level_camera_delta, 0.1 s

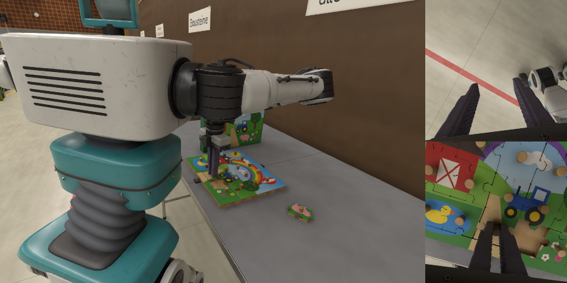R 18 431 689, 0 100 0, 58 -1 -81, 11. L -468 330 828, 0 100 0, 91 0 -42, 58. Base. Camera 458, 2 40 92, 100 -4 0

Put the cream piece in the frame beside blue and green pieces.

R500503496499500500489 L500500500 B500500500
